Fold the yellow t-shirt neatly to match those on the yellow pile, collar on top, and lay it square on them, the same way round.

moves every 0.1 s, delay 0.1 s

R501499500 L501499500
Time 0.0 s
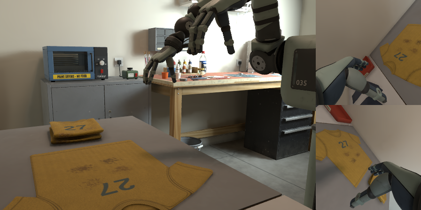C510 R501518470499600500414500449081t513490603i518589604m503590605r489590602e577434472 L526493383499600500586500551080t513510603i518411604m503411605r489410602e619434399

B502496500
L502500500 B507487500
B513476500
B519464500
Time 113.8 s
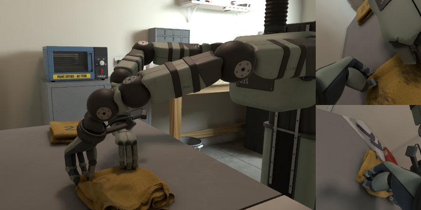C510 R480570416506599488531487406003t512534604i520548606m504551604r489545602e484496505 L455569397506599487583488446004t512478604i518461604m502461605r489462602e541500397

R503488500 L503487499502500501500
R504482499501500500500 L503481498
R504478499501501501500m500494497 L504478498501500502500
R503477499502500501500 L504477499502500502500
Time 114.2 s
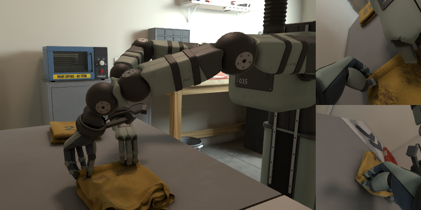C510 R481565416506599490531489406003t512534604i520548606m504551604r489545602e484492506 L455564396506599489583489445003t512477604i518461605m502461605r489462602e542495396

R503478499502500500500 L504478499
R502478498 L503479499502500501500
R502479498501501501500 L503480498
R503481498 L503481498501500501500
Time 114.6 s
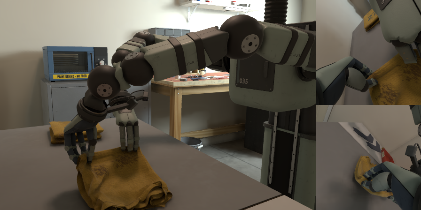C510 R481556415506600492530491405003t512534604i520548606m504551604r489544602e485486506 L456555396504600492583492445003t512477604i518460605m502461606r489462602e543487393

R503484499501500500500 L503483499501500501500
R503487500501500500500 L503487500
R502493500e500501498 L502492500501500500500
hold
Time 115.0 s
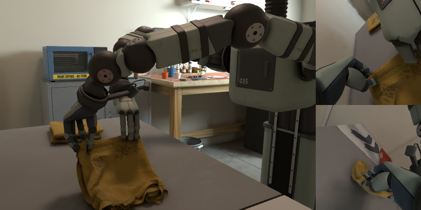C510 R482549415505600493530492405003t512534604i520548606m504551604r489544602e486482506 L456548396503600493583494445003t512477604i518460605m502461606r489462602e545482392

hold
R501499500
hold
hold
hold
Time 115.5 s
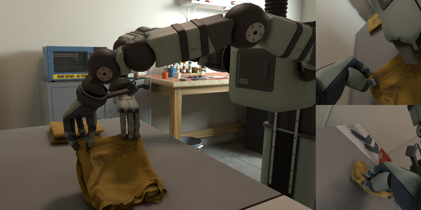C510 R482548415505600493530492405003t512534604i520548606m504551604r489544602e486482506 L456547396503600494583494445003t512477604i518460605m502461606r489462602e545482392

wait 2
R501494500 L502494501
R501488501 L502489501501501501500
R501483502500501501500 L501485502
R501482502501501501500 L501483502501501501500
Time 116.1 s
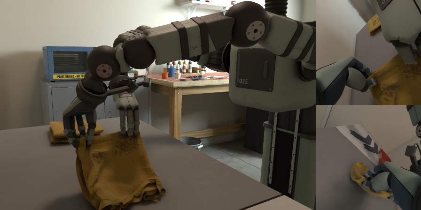C510 R482546415505600493530492405003t512534604i520548606m504551604r489544602e486481506 L456545396503600494583495445003t512477604i518460605m502461606r489462602e545481392

R501480502501501501500 L501481503
R501478502 L501480503501502500500
R501476502500501501500 L500478504501502501500
R501475502501502501500 L501477505501502501500
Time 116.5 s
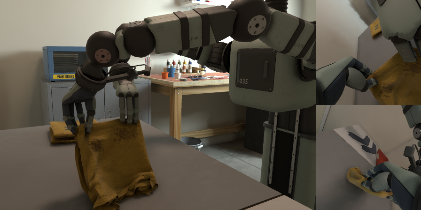C510 R481537416503600494528493404003t512534604i520548606m504551604r489544602e488476508 L456537397502600496582496443003t512477604i518460605m502461606r489462602e546479392

R501474503 L501476505501501501500
R501473503501502500500 L501475505501501501500
R501473503501502501500 L501475506502502501500
R502474503501502501500 L500476506
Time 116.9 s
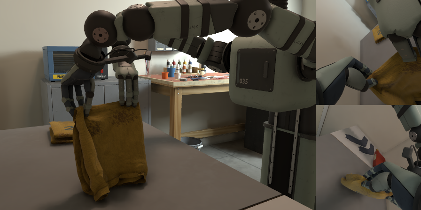C510 R481526417503600495526495403003t512534604i520548606m504551604r489544602e490470509 L455527399500600497581498441003t512477604i518460605m502461606r489462602e546476394

R502475503501502501500e504491499 L500478506501502501500
R501475503501502501500 L501478507501502501500
R502477503501502500500 L501479507501502500500
R502478503501502500500 L501480507501502500500
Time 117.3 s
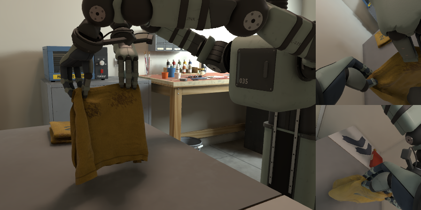C510 R481515418501600496523496403003t512534604i520548606m504551604r489544602e492465510 L454517402499600499579500439003t512477604i518460605m502461606r489462602e545476396

R502480503501502501500 L502483507501502501500
R502483503501502501500 L504486507e495508510
R503484502501502500500 L505491504e498504507
R503487501 Le499502503
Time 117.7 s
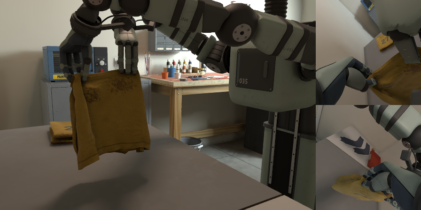C510 R481506420500600498520498402003t511534604i520548606m504551604r489544602e495460510 L453509405499600500578501437003t513477604i518460605m502461606r489462602e542481401

R502492501 L504499500
hold
hold
hold
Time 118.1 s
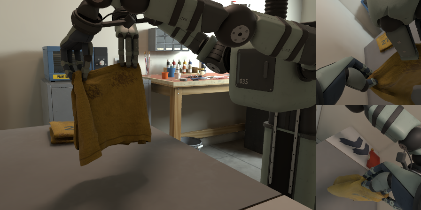C510 R481503420501600498519498402003t511534604i520547606m504551604r489544602e496459510 L453508406499600500578501437003t513477604i518460605m502461606r489462602e542481402

hold
hold
hold
hold
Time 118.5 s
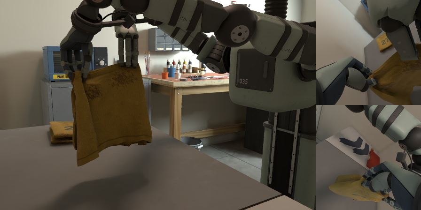C510 R481503420501600498519498402003t511534604i520547606m504551604r489544602e496459510 L453508406499600500578501437003t513477604i518460605m502461606r489462602e542481402

hold
hold
hold
hold
